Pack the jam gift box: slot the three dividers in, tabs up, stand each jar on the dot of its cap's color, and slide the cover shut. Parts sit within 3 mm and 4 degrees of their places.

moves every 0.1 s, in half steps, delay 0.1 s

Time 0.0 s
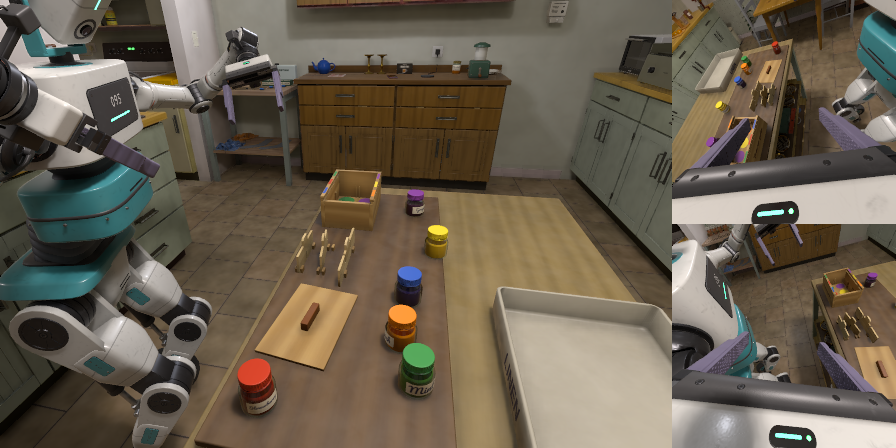C529 R409541390510561578588532465128e363558312 L443550499518565426403522496128e376551576

hold
B500500504
B502500514
B504500528
B505500542
R501500502 L500500503 B506500553
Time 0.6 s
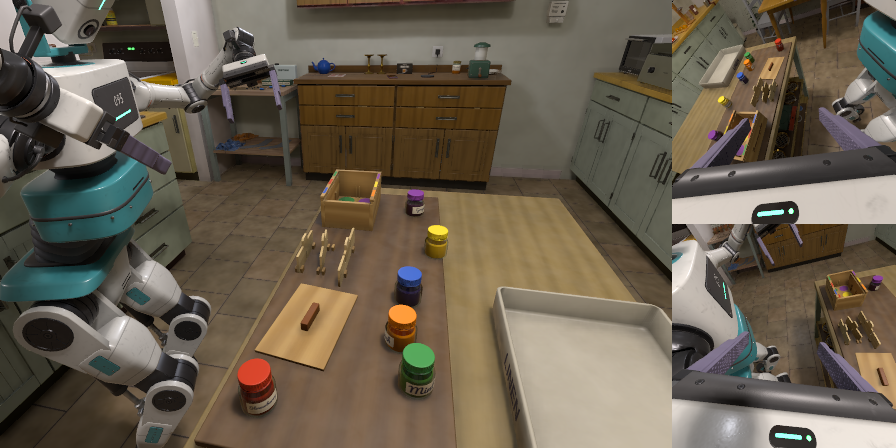C529 R413541394505561579590532470128e369558313 L440550504522565427403522490128e371551577

B508501562
R501500502 B509501569
B509501573
B509500574
B509500572
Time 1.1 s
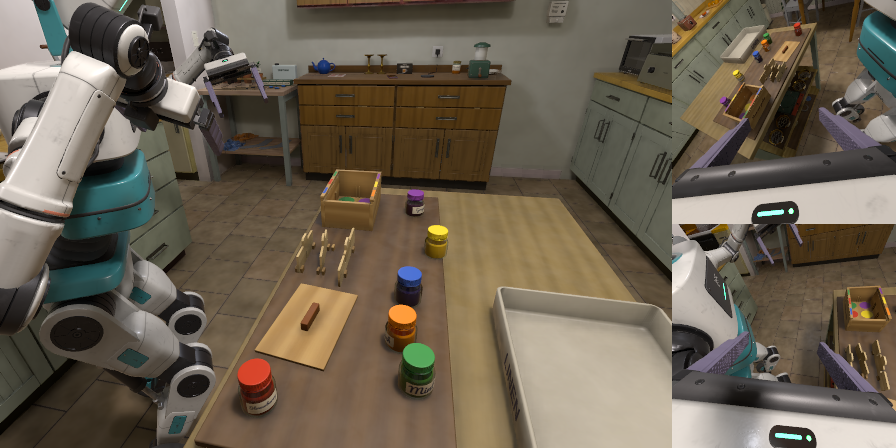C529 R429541417483561577595532496128e411558327 L424550531542565436410522464128e336551581

B508500567
B507501560
B506501550
B505500539
B503500526
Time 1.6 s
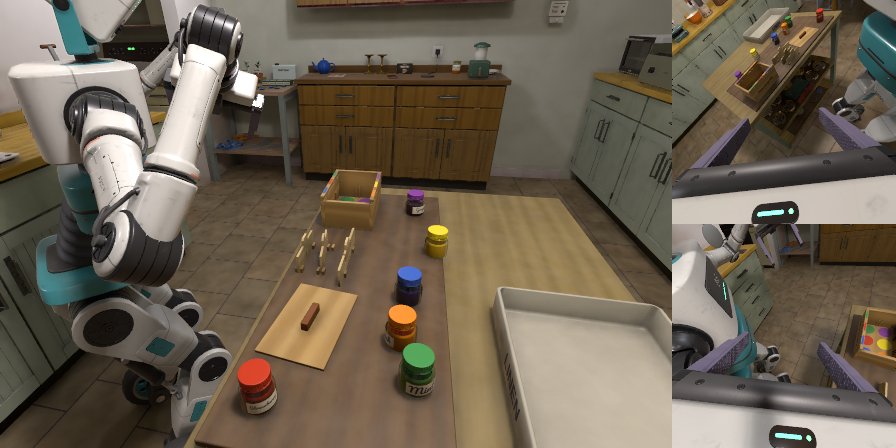C529 R437541436467561572593532516128e438558345 L408550547554565446419522445128e311551577

R500500497 B501500512
L502500499
hold
hold
hold
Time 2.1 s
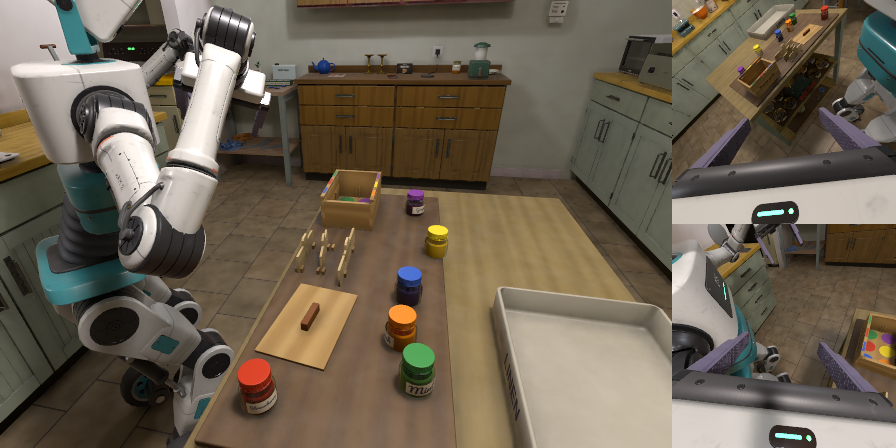C529 R437541438466561571593532518128e440558347 L406550548555565447420522444128e309551577

R522514493498504497460
R549530485492508493460
R571546478490510490460
R583554474489512489500
R588558473489514489460
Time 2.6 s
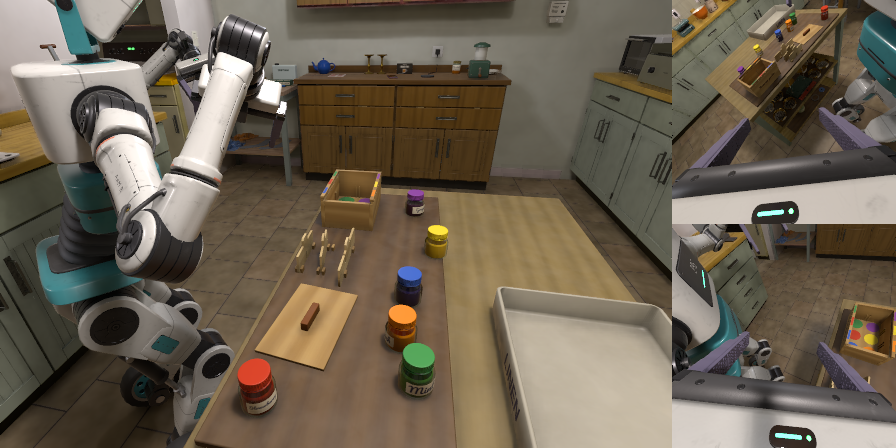C529 R448548434473566570596527511115e439560347 L406550548555565447420522444128e309551577

R588558473487514487460
R589560472486514485460e490500493
R589560472486516485460
R588560473487516487500
R587562476487514487500
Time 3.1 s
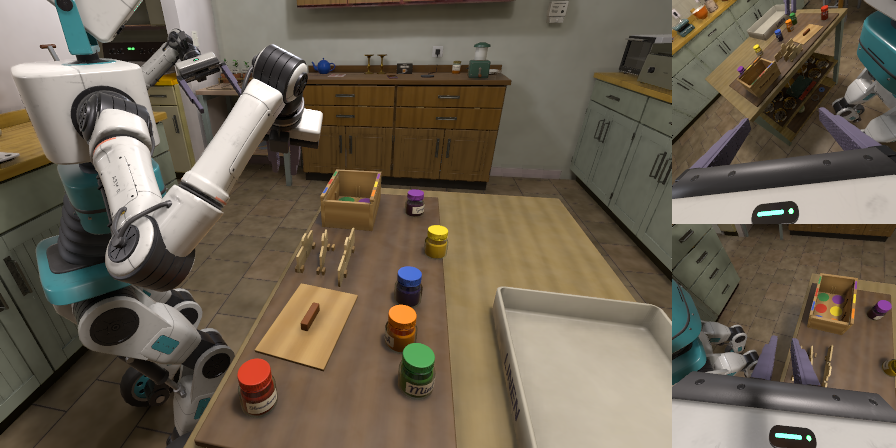C529 R474566426491577563599516494025e436562346 L406550548555565448420522444128e309551577

R587564476487514487500
R585564476486514485500
R581566478486514485500
R577566482489514486500
R556558487491512489500
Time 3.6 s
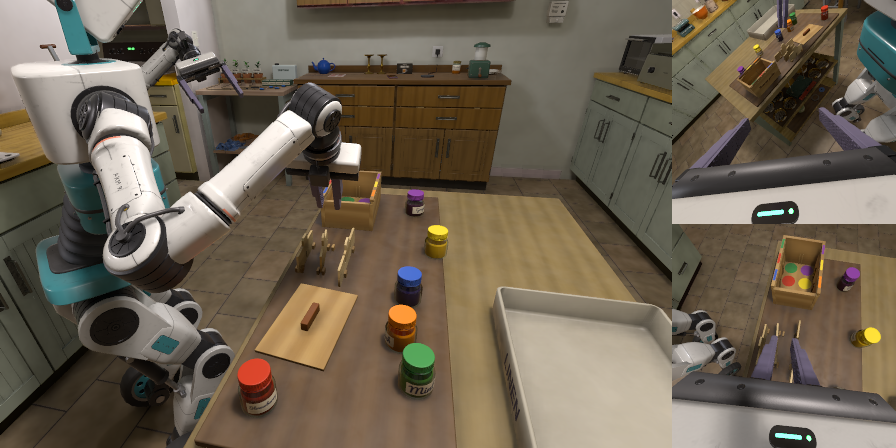C529 R497584419507584554598504481025e436561346 L406550548555565448420522444128e309551577

R534546494495508494500e495498496
R516526501
R508510501
hold
hold
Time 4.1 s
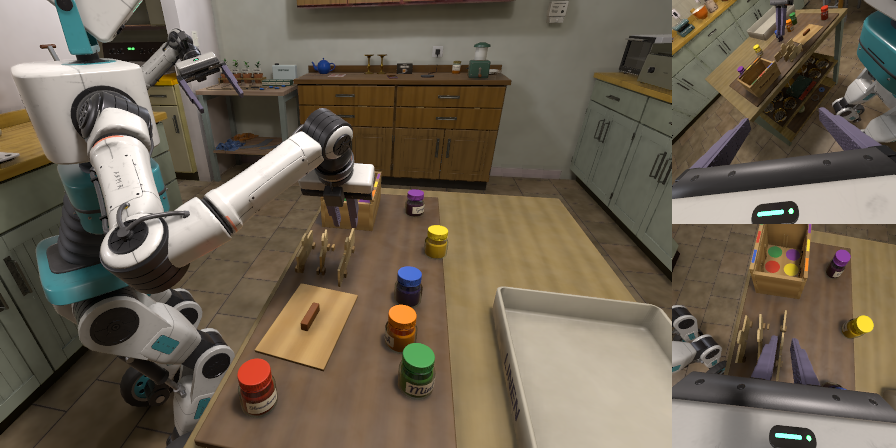C529 R501591418511585552598501478025e435561345 L406550548555565447420522444128e309551577

R498500501
hold
hold
hold
R499520506
R500540510
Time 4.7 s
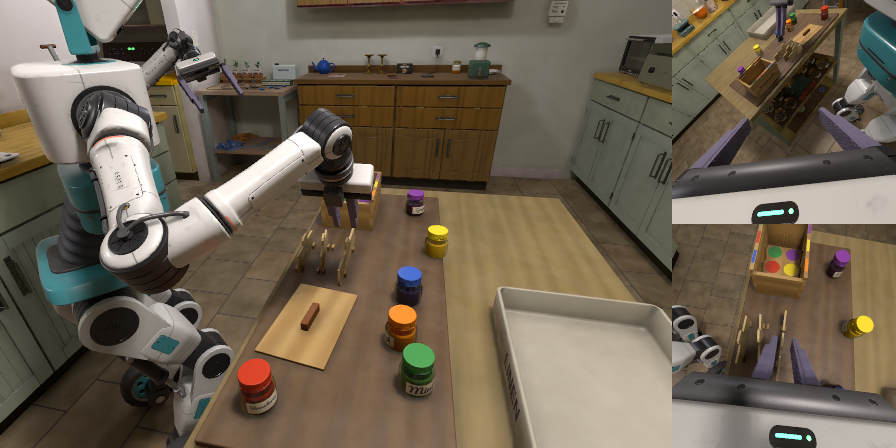C529 R501591418511585552598500478025e435561345 L406550548555565447420522444128e309551577

R501552514499498498500
R501552514
R501546512
R502538509
R502524506
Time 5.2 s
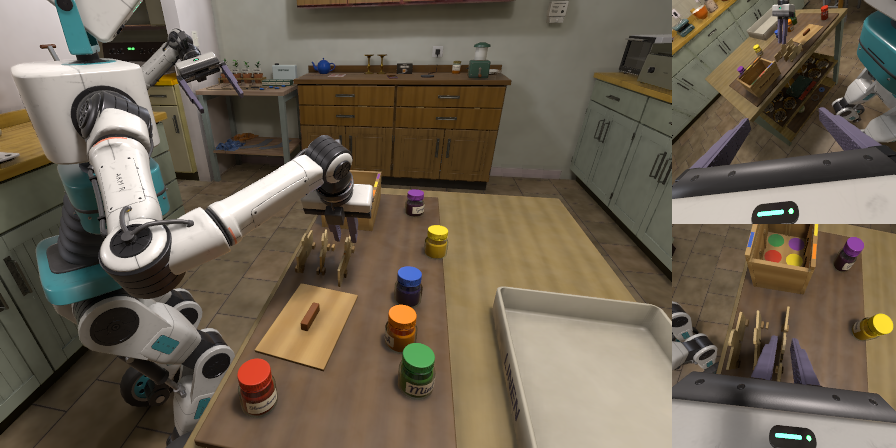C529 R501604422511585551598500479025e434563346 L406550548555565447420522444128e309551577

R501512502500500500475
R500504500
R500502500
R500502500
hold
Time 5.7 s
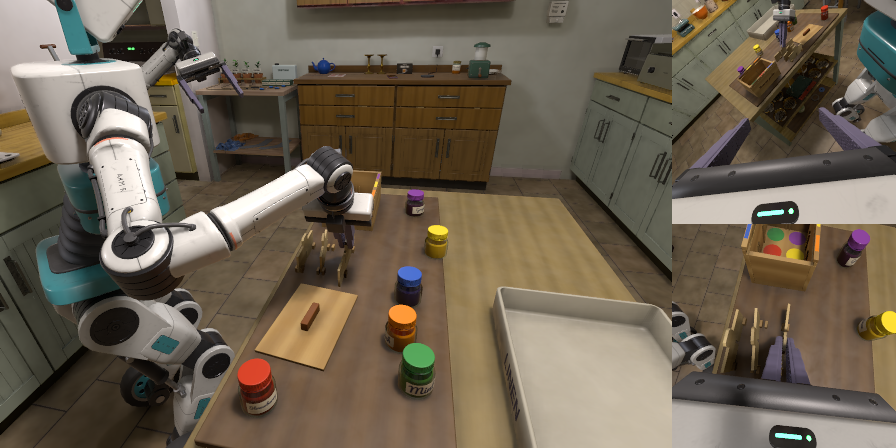C529 R502607423511585551598500479004e434564346 L406550548555565447420522444128e309551577

hold
R500480500
R498456501
R500430510
R501416522
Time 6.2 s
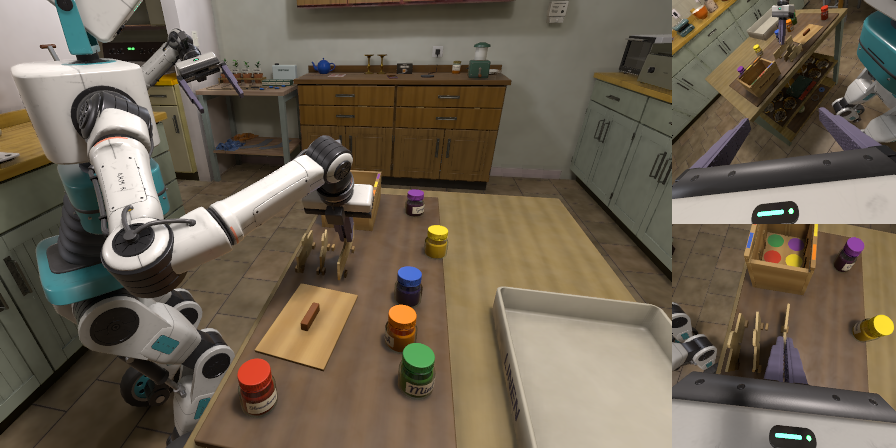C529 R502599423511585551598500479003e436562346 L406550548555565447420522444128e309551577

R504416542
R505424559
R507438575
R507450585
R507462591
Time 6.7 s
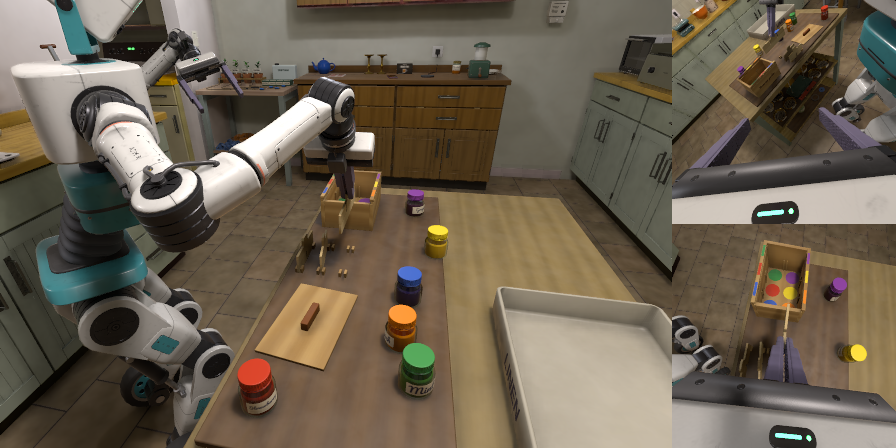C529 R503581438511586550598500479003e447547349 L406550548555565448420522444128e309551577

R509470594
R509480597e541390557
R510488598
R508496600
R508502600
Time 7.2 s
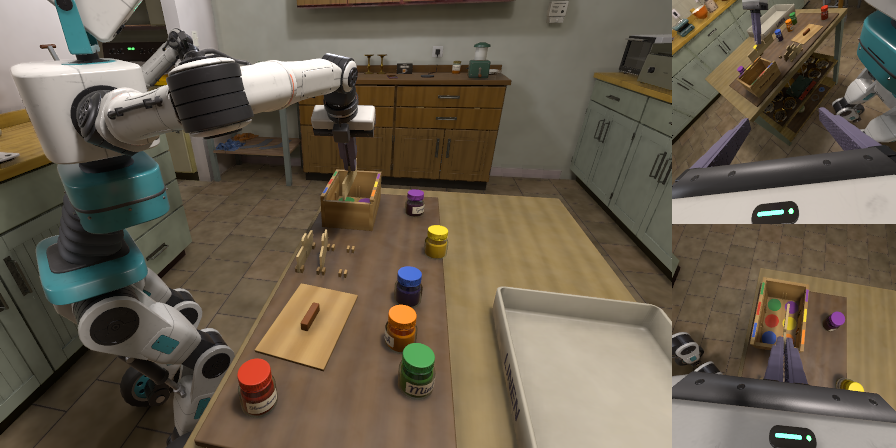C529 R506575466511586550598500479003e461512367 L406550548555565448420522444128e309551577

R509512597
R509522591
R507528568
R505530539
R503520518
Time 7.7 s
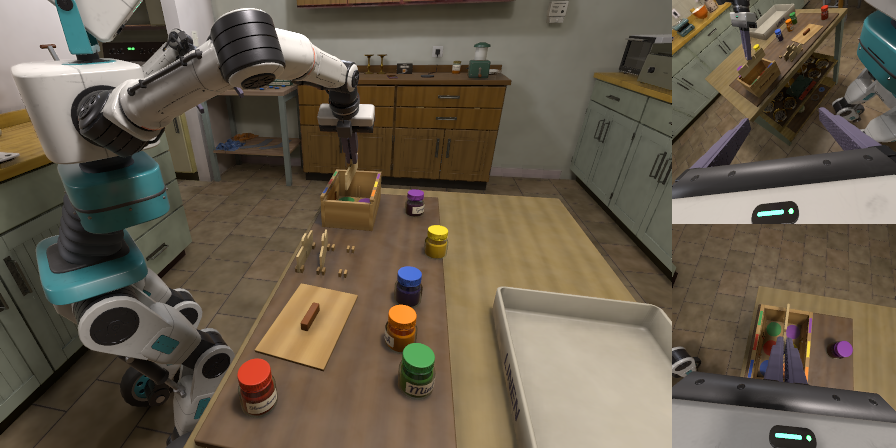C529 R508580486511585551598500479003e468505386 L406551548555565448420522444128e309551577

R503510508
hold
hold
hold
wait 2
R500504500
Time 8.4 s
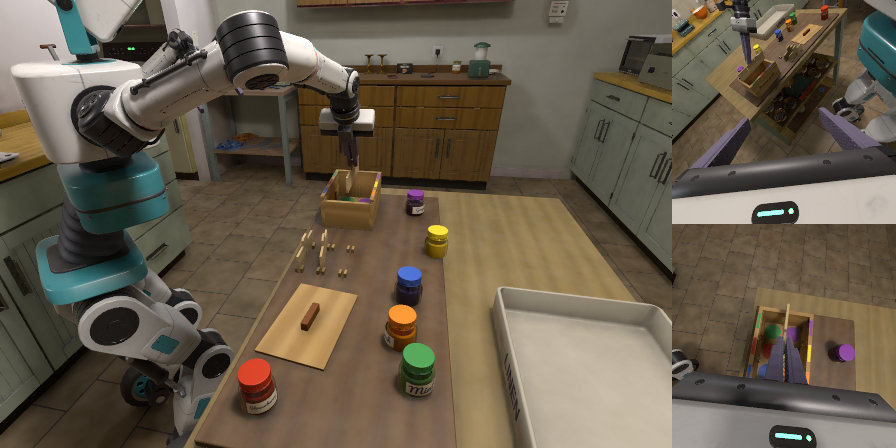C529 R508582487511585551598500479003e469505387 L406550548555565447420522444128e309551577

R500510500
R500520500
R500528500
R499534498
R500536500
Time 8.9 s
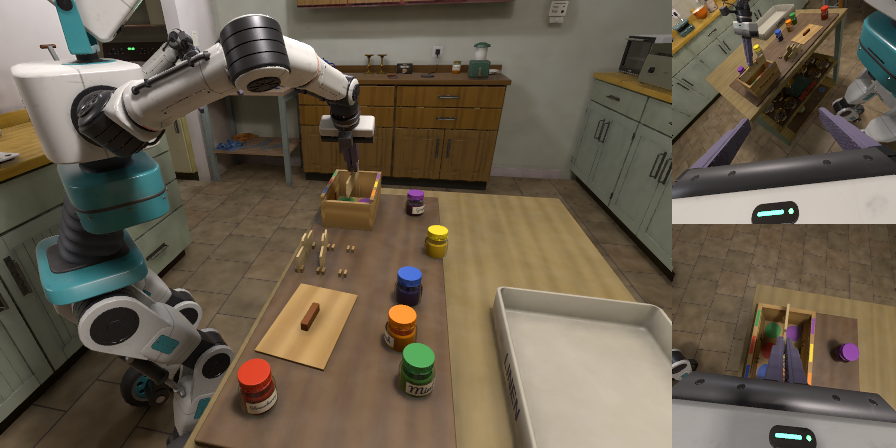C529 R508587487511585551598500479003e469506388 L406550548555565447420522444128e309551577

R500538500500502500500
R500540500
R500540500
R502540499e505506514
R499538498e505506514
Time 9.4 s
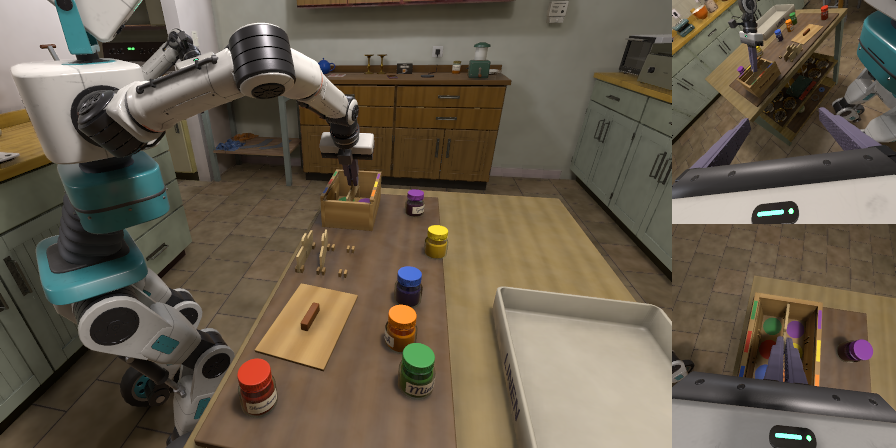C529 R508598487512585551598500478003e471509391 L406550548555565448420522444128e309551577

R500536500e506510511
R500530500e504510509
R500520500e504508505
R500508500e502504503
Re501502502
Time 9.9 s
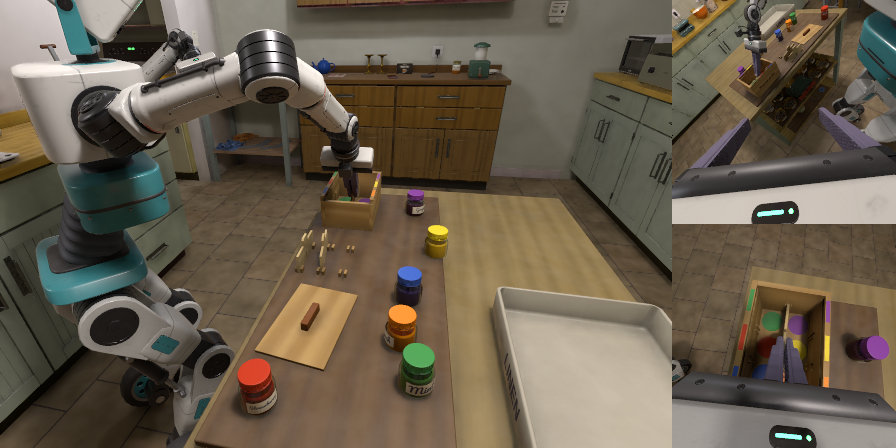C529 R508605487512585551598500478003e472511393 L406550548555565447420522444128e309551577

hold
hold
R500502500500500500511
hold
hold
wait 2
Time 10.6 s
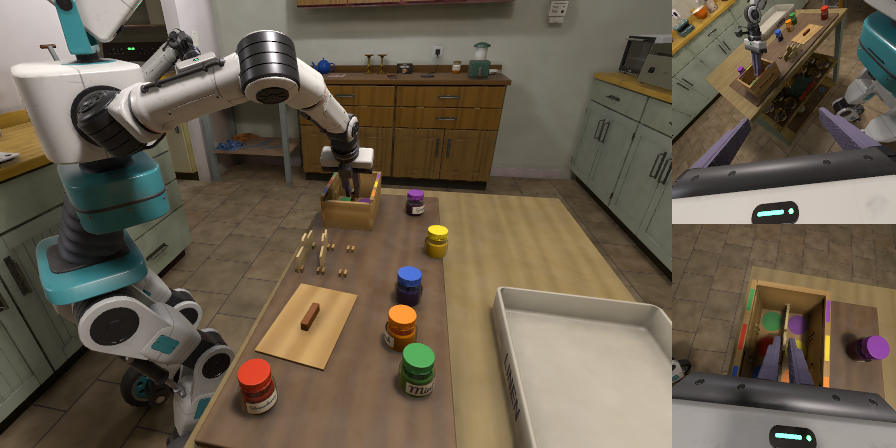C529 R508605487512585551598500478014e472511393 L406550548555565447420522444128e309551577

R500498500
hold
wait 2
R500486500
R500470500
R500448500
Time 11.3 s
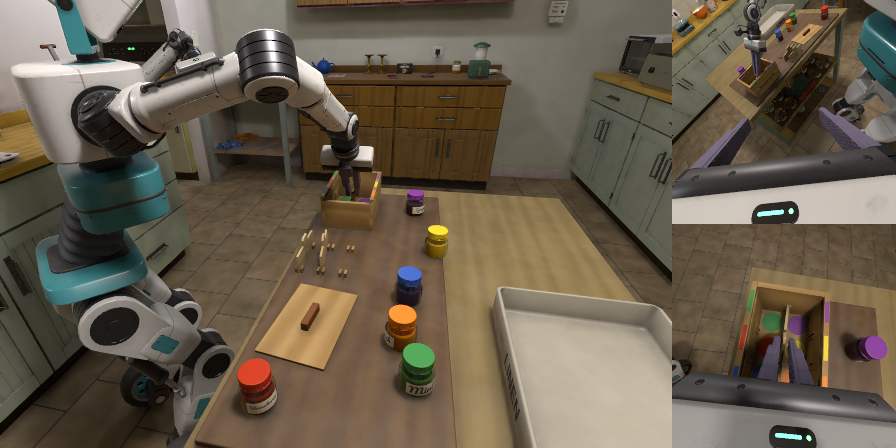C529 R508602487512585551598500478014e472510392 L406550548555565447420522444128e309551577

R496432498498500501510
R477426483490500503500
R455434464478500504500
R433456448474498505500
R417480438472498506500
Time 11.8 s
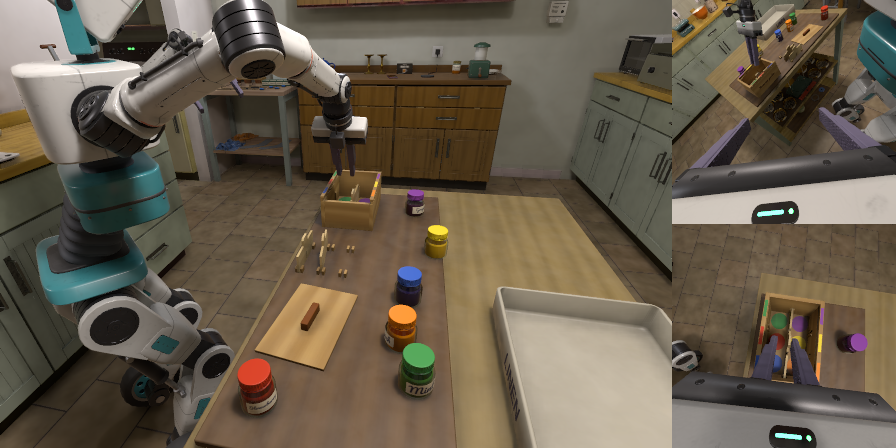C529 R499585481509591540598499478024e466499388 L406550548555565447420522444128e309551577

R412498431472500506500
R412508431470500508500
R410516433470500508500e481474495
R410522433472500506500
R415532434472500506500
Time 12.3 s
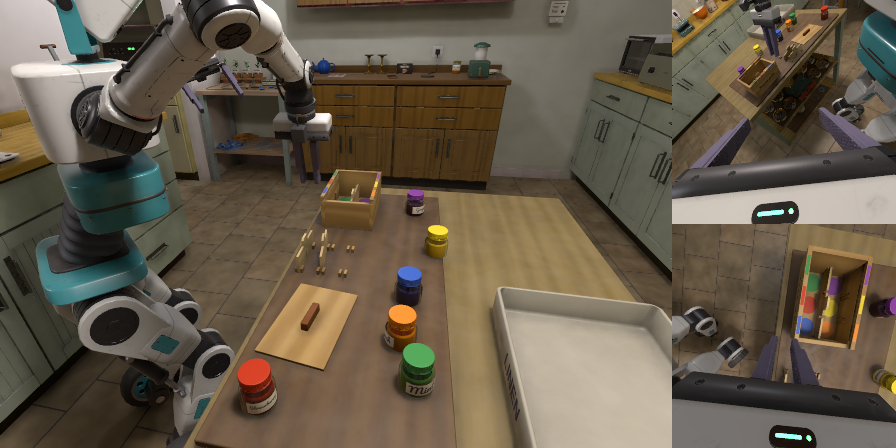C529 R477587465504598519598500478024e460491385 L406550548555565447420522444128e309551577

R421540440472500506500e499490516
R443542455479500506500e514510515
R467538473488500504500e515514513
R483526488494500502500
R492512496
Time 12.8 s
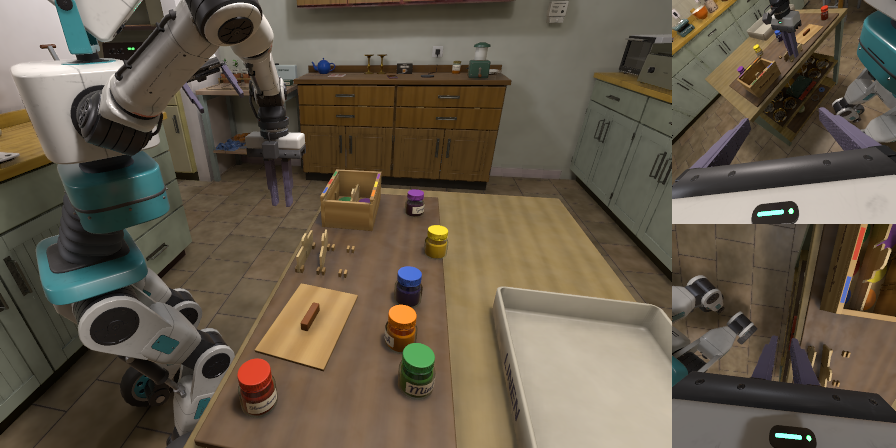C529 R462597453501600501598500478024e460490388 L406550548555565447420522444128e309551577

hold
hold
R500500500
hold
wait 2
R518494484507498500500
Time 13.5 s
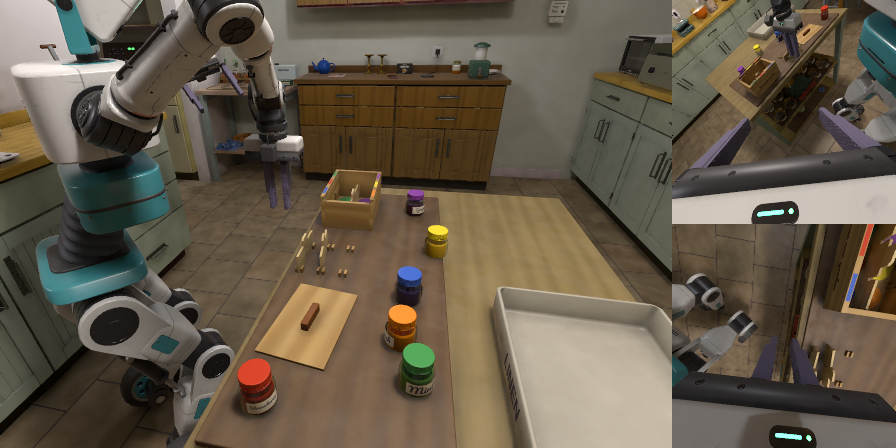C529 R461597453500600500598500478024e461490388 L406550548555565447420522444128e309551577

R533488467517496499500
R537488459522494499500
R536490462520496497500
R536488465519496495500e469604390
R531490468516496495500e469608410
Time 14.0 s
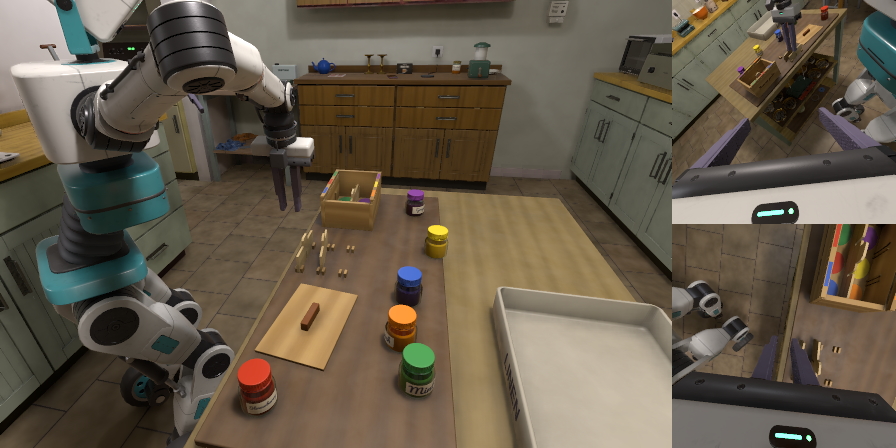C529 R471594443502598519598501483024e454509359 L406550548555565447420522444128e309551577

R523496475513496497500e471570446
R518498481509498498500e472514471
R517496482506498498500
R517496479507498500500
R519496478509498498500e467454490
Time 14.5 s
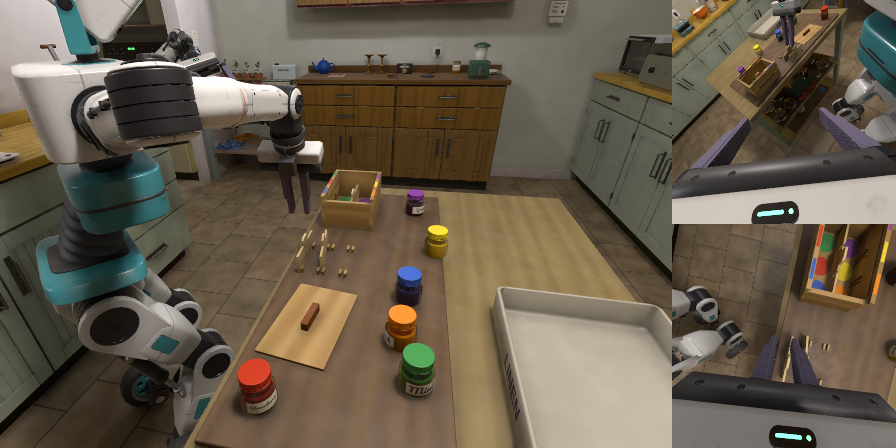C529 R476593437503596529599501486024e446514350 L406550548555565447420522444128e309551577

R520496480510498497500e467456493
R530496470516496498500e458466484
R548498453526494498500
R550506454528494497500
R536520468519496495500
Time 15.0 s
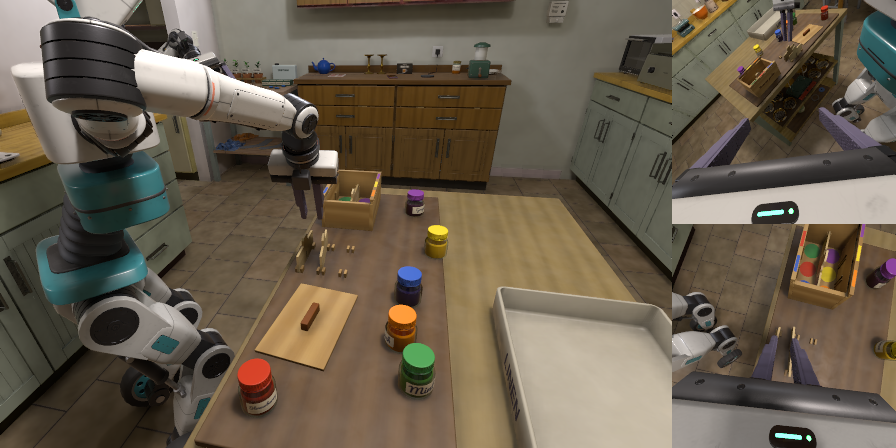C529 R485593428504589546599501490024e435507345 L406550548555565447420522444128e309551577

R519522485510498497500
R508512494504498499500
R503506498
hold
hold
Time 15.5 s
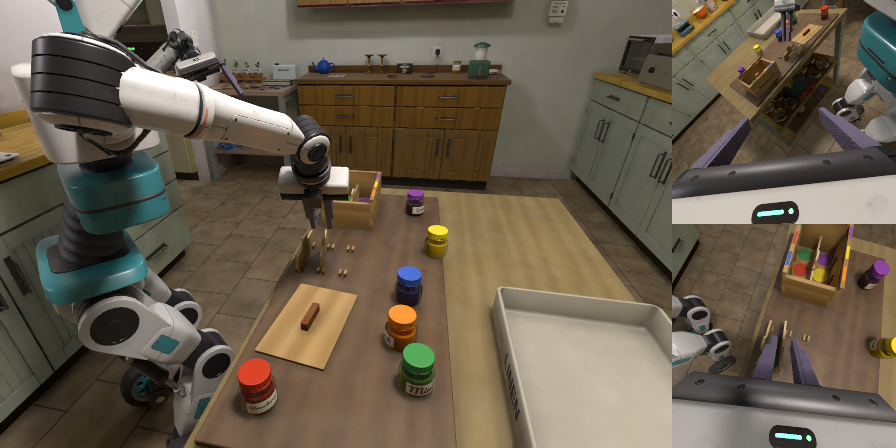C529 R488596426504586551600500491024e434510344 L406550548555565447420522444128e309551577

hold
hold
R501518504
R502536509
R500542510
R502538509
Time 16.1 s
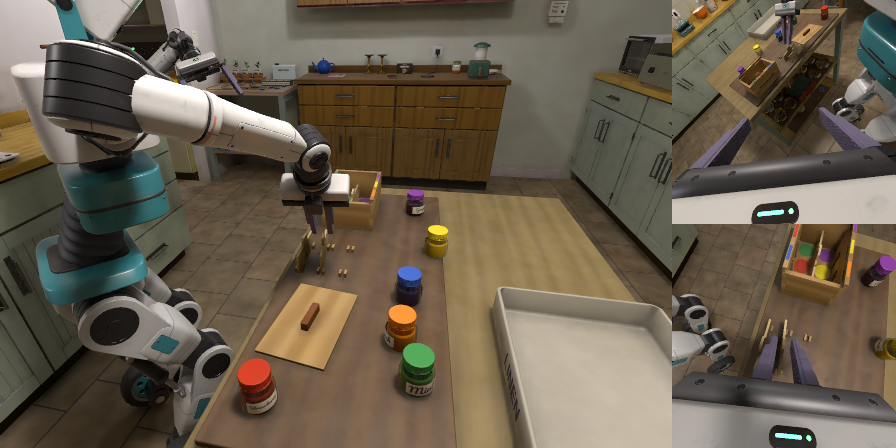C529 R488602427504586551600500491024e437512345 L406550548555565447420522444128e309551577

R499524506
R498512501500500500475
R500504500
R500502500
R500502500
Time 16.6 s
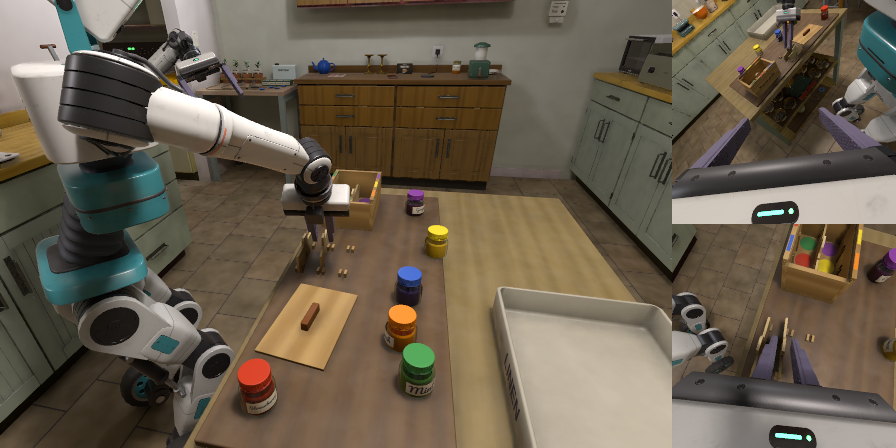C529 R488606428504586551600500491024e439514345 L406550548555565447420522444128e309551577

hold
hold
hold
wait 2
R500496497503500500500
R499492496506500498500
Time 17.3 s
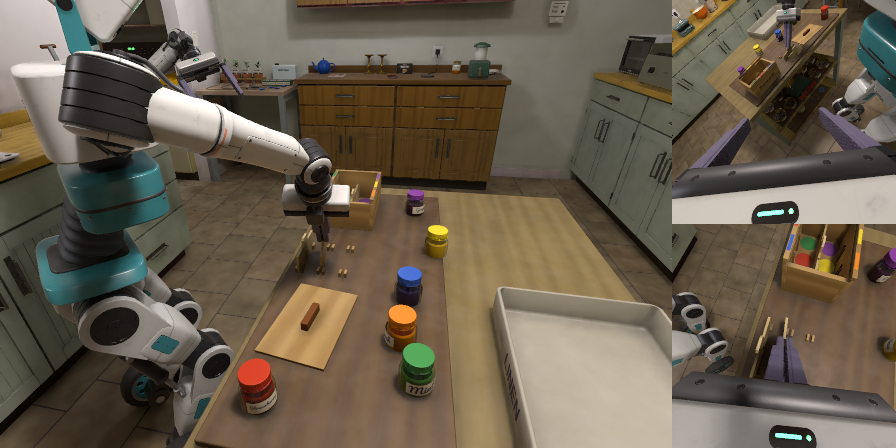C529 R488606428504586551600500491003e439514345 L406550548555565447420522444128e309551577

R501490494506500498500
R501490494506500501500
R501492494506500501500
R500492493504500499500
R500492493504500499500
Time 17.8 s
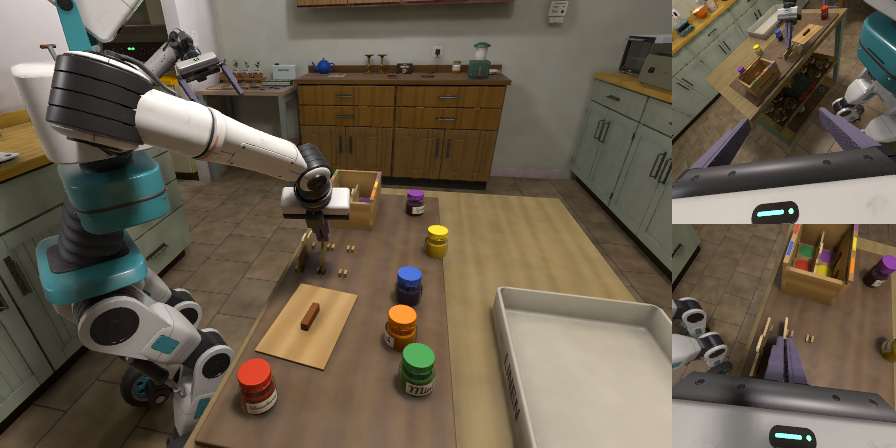C529 R488605427504582557600500492003e436514343 L406550548555565447420522444128e309551577

R500492493504500499500
R500492493504500499500
R500492493504500499500
R500492493504500499500
R500492493503500500500
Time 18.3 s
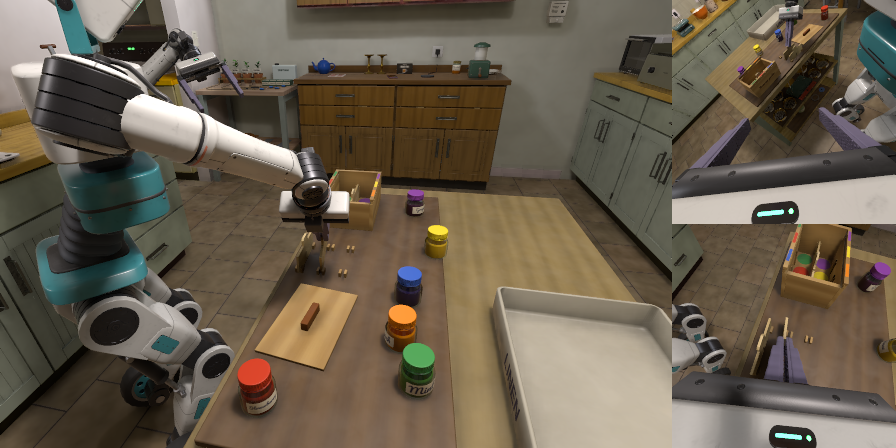C529 R488604426505578563600500492003e434514342 L406550548555565447420522444128e309551577

R499494496500500500500
R499496496
hold
hold
R502500496497506500500
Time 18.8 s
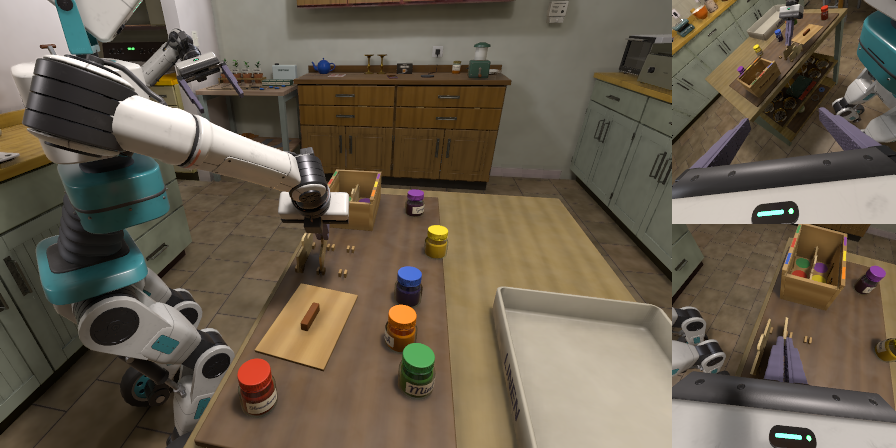C529 R488603426506577564600500491003e433514342 L406550548555565447420522444128e309551577

R505500496497512500500
R506500498500514500500
R506500498500512500500
R504496499500508500500
R503494500500504500500
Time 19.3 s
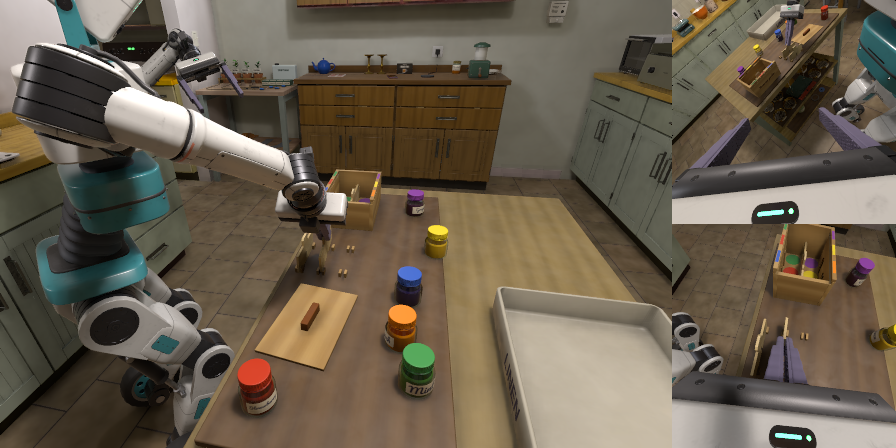C529 R490603425512577562598500481003e432512342 L406550548555565447420522444128e309551577

R500494500
hold
hold
hold
R500480500
R501458502500502500500
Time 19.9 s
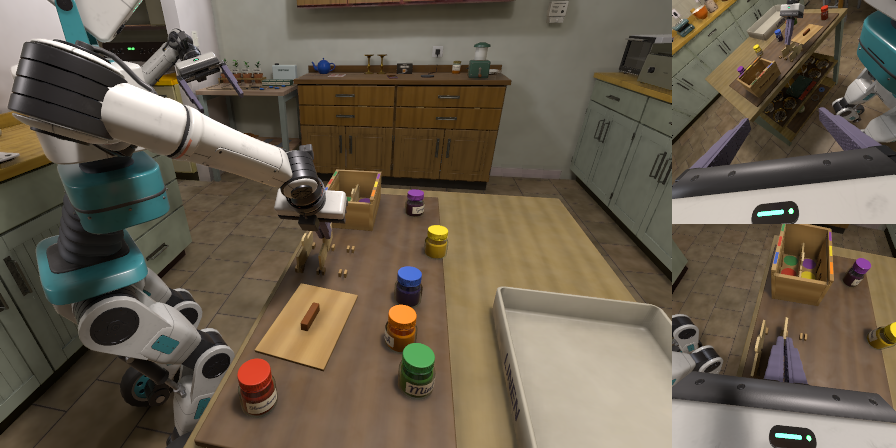C529 R490601425513577562598500480003e431511342 L406550548555565447420522444128e309551577

R505450506498516501500
R507452515498528504500
R511456524498536504500
R514462532500538503500
R515468539500536503500
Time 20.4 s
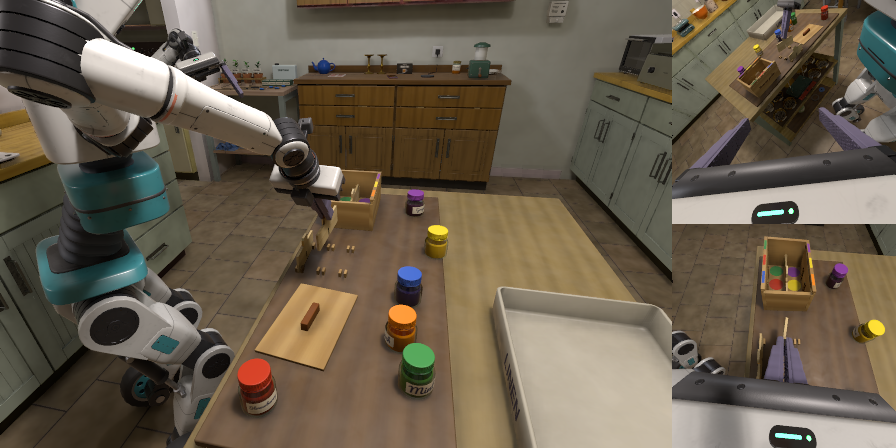C529 R492588429524579557591501459003e428496348 L406550548555565448420522444128e309551577

R517470542500536503500
R516474543498538504500
R513480543498536504500
R510488533500526503500e507442595
R506492521501516502500e504476548
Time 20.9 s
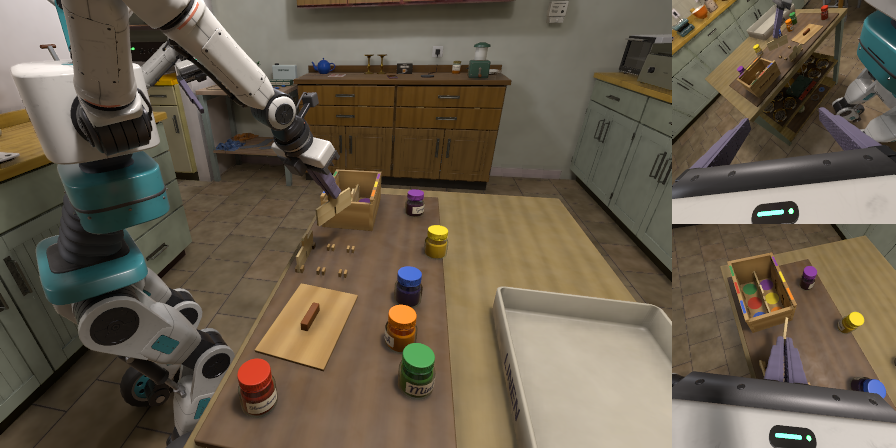C529 R496582440539581544573502432003e433471376 L406551548555565448420522444128e309551577

R501496514501510502500e503492518
R503496513501510502500e504498509
R505496514501512502500e505502504
R507494512500512500500e508506497
R509492518498518501500e517514489
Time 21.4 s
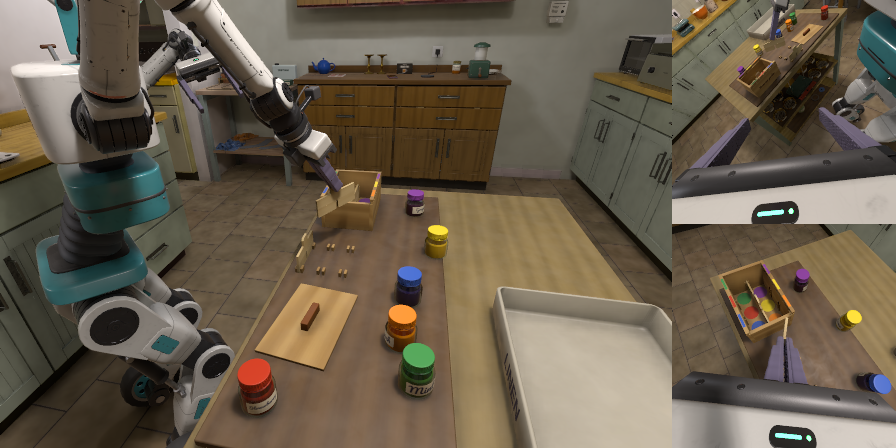C529 R497580444542581541566503425003e434471379 L406551548555565447420522444128e309551577

R513488533498528501500e533524490
R516486543497534502500e545528503
R517486545498536504500e551526521
R517488545500538503500e549520538
R515490546500538503500e547516552
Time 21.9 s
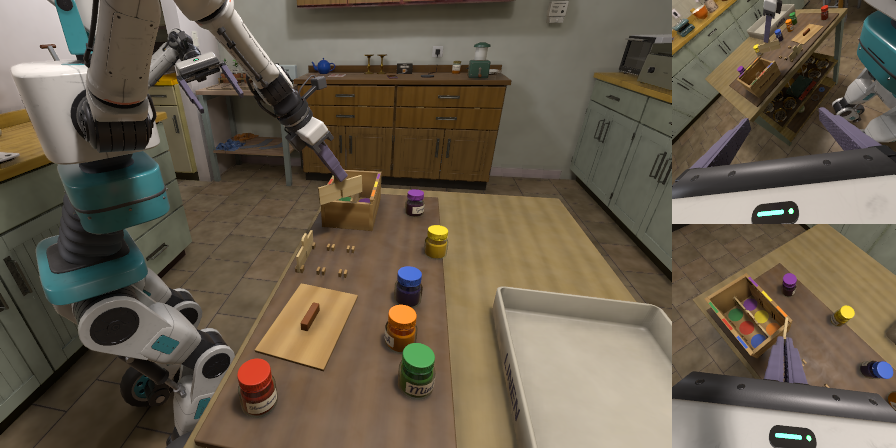C529 R501577454550583525542503409003e446477383 L406550548555565448420522444128e309551577

R514492547500536503500e545516562
R514492547500536503500e541516567
R514496547498536501500e539520571
R512498549498536501500e537526575
R512502549500534503500e539536571
